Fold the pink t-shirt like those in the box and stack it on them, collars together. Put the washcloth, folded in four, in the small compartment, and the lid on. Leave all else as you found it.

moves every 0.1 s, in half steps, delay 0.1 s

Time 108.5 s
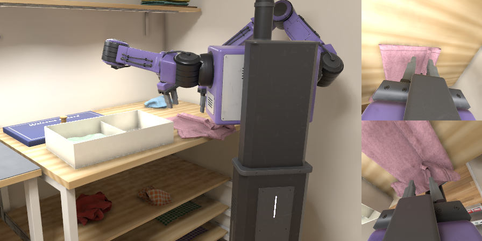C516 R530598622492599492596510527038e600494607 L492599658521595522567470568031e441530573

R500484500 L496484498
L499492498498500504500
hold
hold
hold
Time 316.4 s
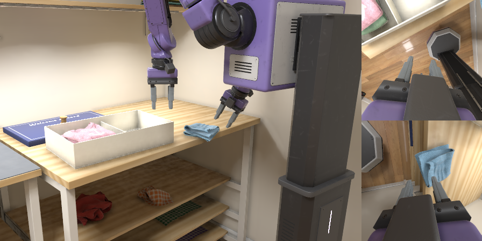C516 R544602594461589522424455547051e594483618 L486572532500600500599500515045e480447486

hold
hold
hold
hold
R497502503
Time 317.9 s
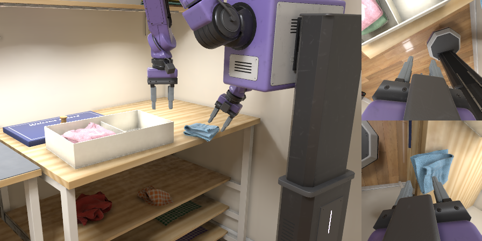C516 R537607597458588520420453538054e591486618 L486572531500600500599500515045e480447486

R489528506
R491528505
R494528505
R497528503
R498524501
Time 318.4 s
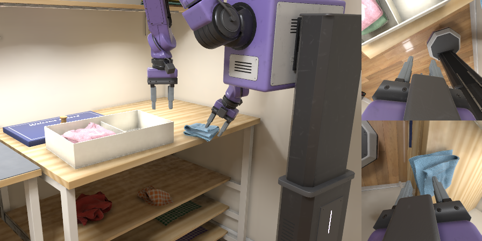C516 R535613599459589520420454538054e588491617 L486572532500600500599500515045e480447486

R500520500
R500514500
hold
hold
hold
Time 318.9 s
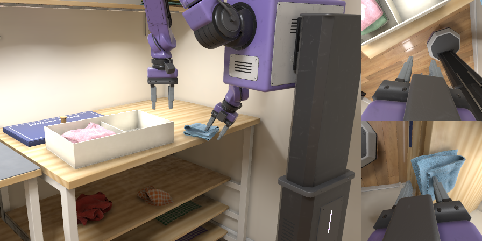C516 R535616599459589520420454538054e587495618 L486572531500600500599500515045e480447486

R500500500499500498496
R497500503499500498492
R496498501
R496500501500500500496
R494498502
R495500504500500500495
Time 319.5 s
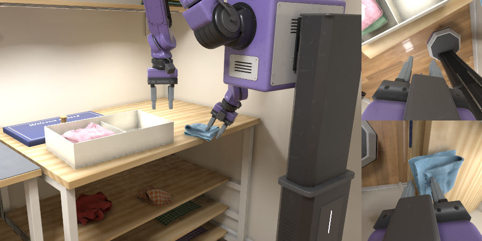C516 R534616599459589520420454538043e587494617 L486572531500600500599500515045e480447486

R495498504
R495500504500500500494
R494498502
R494500502499500498496
R495498504
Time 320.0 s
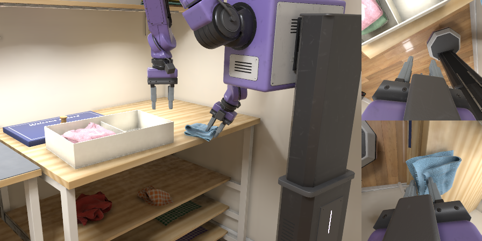C516 R533615599458589520420454538032e587494617 L486572531500600500599500515045e480447486

R495500504499500498495
R495498504
R495500504500500500494
R494500505
R495500504500500500494
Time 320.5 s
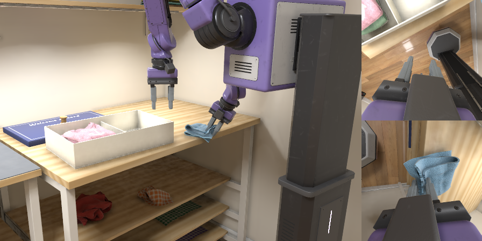C516 R532615600459589520420454538022e586493617 L486572531500600500599500515045e480447486

R493500504
R494500502500500500490
R494500505500500500490
R495500504500500500491
R495500504500500500491
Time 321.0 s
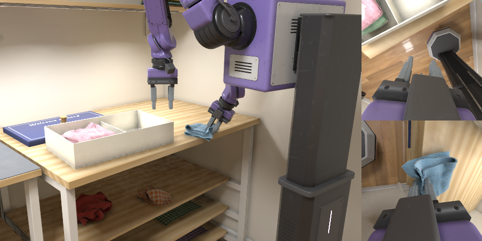C516 R531614600458589520420454538018e586492616 L486572531500600500599500515045e480447486

R497502503500500500491
hold
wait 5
R497494503
R493484504501502502500
R489472506503502503500
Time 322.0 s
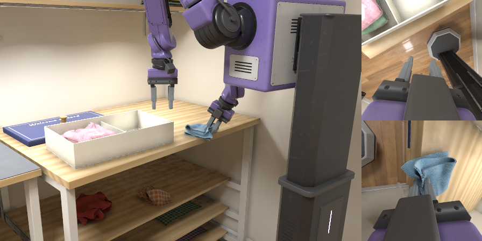C516 R531614600458589520420454538017e586492616 L486572531500600500599500515045e480447486

R485460507504502505500
R483448511502504506500
R481438515502506506500e504450486
R482434520501514504500
R482434522501520502500
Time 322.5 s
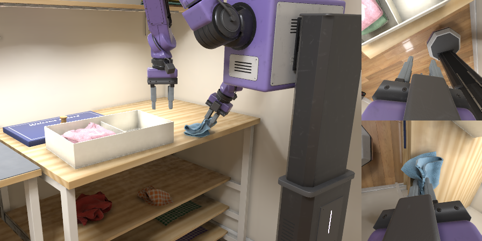C516 R528605602456587522422451539017e587485615 L486572532500600500599500515045e480447486

R483436524500524500500
R483436527500526500500
R484436528500526500500
R484436528500528500500
R487436529500530500500
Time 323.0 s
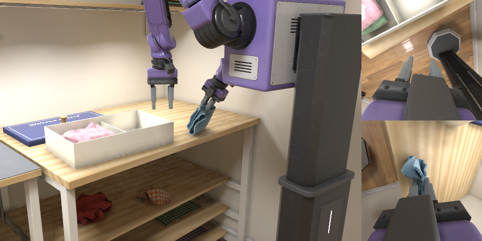C516 R524591608459587529430450551017e587472609 L486572532500600500599500515045e480447486

R487436529499532498500
R491438530499534498500
R491438530497534497500
R493440532499534498500
R493440532499534498500
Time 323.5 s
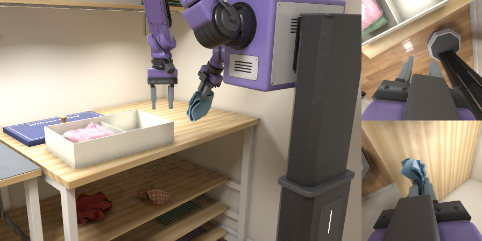C516 R522578614468587537444451567017e586460599 L486572531500600500599500515045e480447486

R497446528499530498500
R497452525496526498500
R500464518496520498500
R499472514499516498500
R499484508500510500500
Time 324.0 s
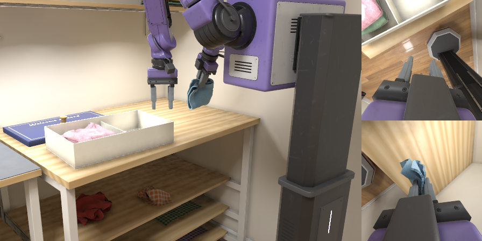C516 R521566620478588542459453578017e589455595 L486572531500600500599500515045e480447486

hold
hold
hold
hold
hold
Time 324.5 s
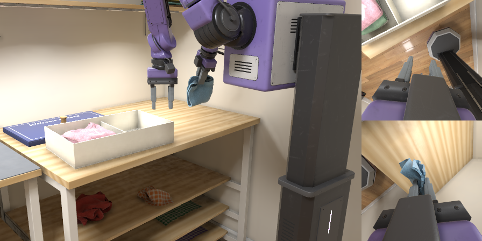C516 R520564621479588543462453580017e589454595 L486572531500600500599500515045e480447486

hold
hold
hold
hold
hold
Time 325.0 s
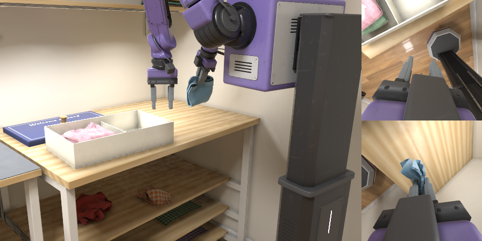C516 R521564621479588543462453580017e589454595 L486572531500600500599500515045e480447486

hold
hold
hold
hold
hold
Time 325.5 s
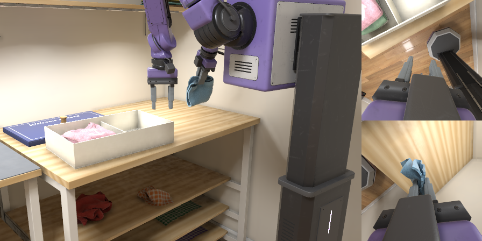C516 R521564621479588543462453580017e589454595 L486572532500600500599500515045e480447486

hold
hold
hold
hold
B500500502
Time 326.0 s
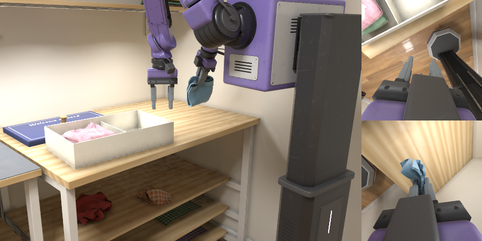C516 R521564621479588543462453580017e589454595 L486572532500600500599500515045e480447486

B500500510
B500500524
R499500498 L499500498 B500500538
B500500550
R496500495 B500500560
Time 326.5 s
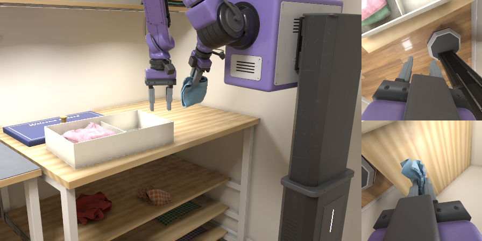C516 R512564616476588541456453577017e584454595 L484572524500600499598500522045e481447480

B500500569
L500500497 B500500575
B500500579
B500500581
R500498497 B500500580
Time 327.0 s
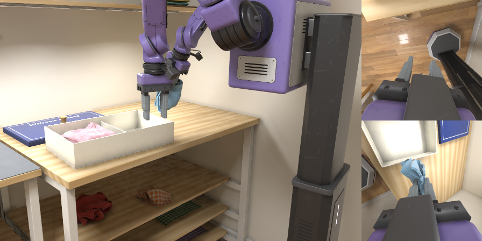C516 R486564593467588533438453563017e562454592 L482572498500600500589500546045e491447455

B500500577
B500500571
R501500502 B500500564
B500500554
R501500504 B500500542
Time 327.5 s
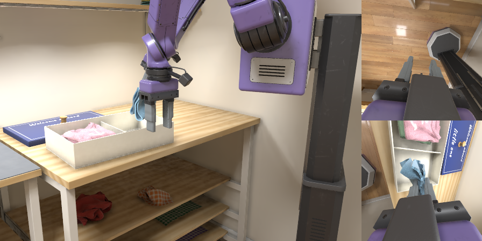C516 R467564565459588524424453545017e539454583 L488572472500600500574500567045e507447433

L500500503 B500500529
B500500516
R501500504
L500498503
R503500503
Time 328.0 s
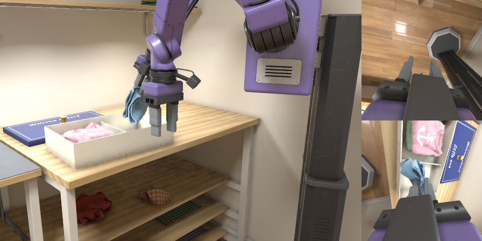C516 R462564557457588521421453539017e532454578 L490572465500600500569500573045e514447426

hold
L500500500
hold
hold
hold
R499500508500502500500
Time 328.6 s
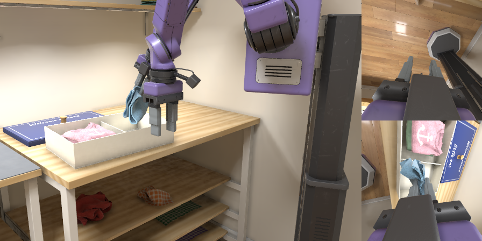C516 R463564557457588521421453539017e532454579 L490572465500600500569500573045e514447426

R495500517501504502500
R490500529501508502500
R485500538501510502500
R482500551503514503500
R480500560503516503500
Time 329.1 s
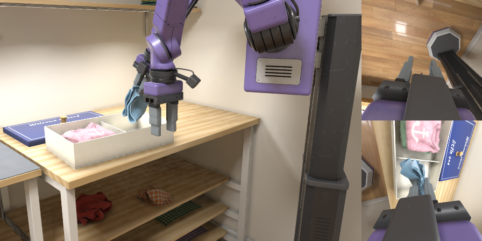C516 R461564562458588523423452543017e532455579 L490572465500600500569500573045e514447426

R478500565504520505500
R478502565504522505500e492512512
R477504563504522505500
R475504564504522505500
R475506561504524505500
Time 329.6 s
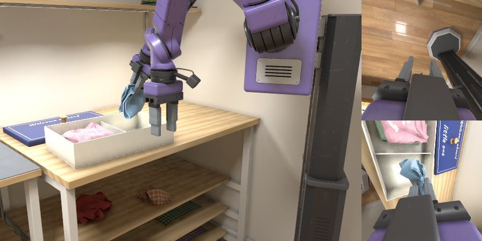C516 R456565575459586531432449552017e531456582 L490572465500600500569500573045e514447426

R476506559505526506500
R476508550505526506500
R474514544508522506500
R476526537509514508500
R477540532510506510500
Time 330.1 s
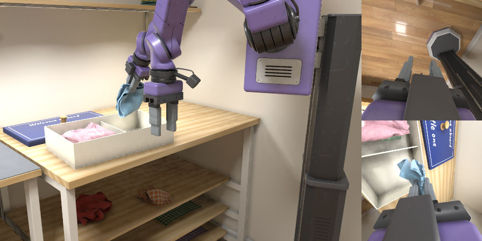C516 R450567587462583542444444561017e527460581 L490572465500600500569500573045e514447426

R481552524510502510500e467540473
R484558518510500510500e468544470
R490562510509500508500e469546471
R495562507508500506500
R498558501505500506500
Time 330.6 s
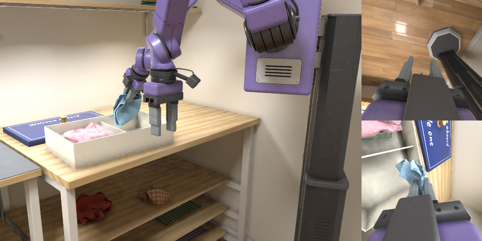C516 R447577591458577548449436558017e521469574 L490572465500600500569500573045e514447426

R502552499504500505500e481540492
R502540499e486534509
R502528499501500502500e490526516
R500516500e494514512
hold
